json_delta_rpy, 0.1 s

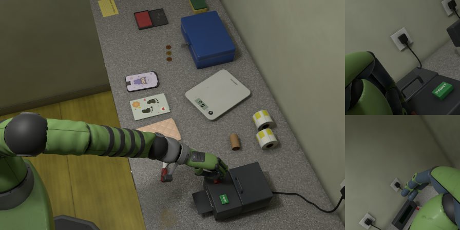R 444 -306 410, 82 45 -35, 48 -88 -1, 118, tips 15 -28 141, 23 110 144, 6 110 144. L 743 -41 97, 42 -17 -89, -83 32 -46, 0, tips 22 -48 91, 15 -43 144, 6 -34 81. Camera 479 -508 1221, 14 55 -82, 96 -27 -2

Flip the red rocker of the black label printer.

{"left": {"position": {"x": 1.1, "y": 0.2, "z": 11.9}, "rotation": {"roll": -0.4, "pitch": -0.5, "yaw": 0.0}, "index": {"index_x": 0.4, "index_y": 1.6, "index_z": -0.2}}}
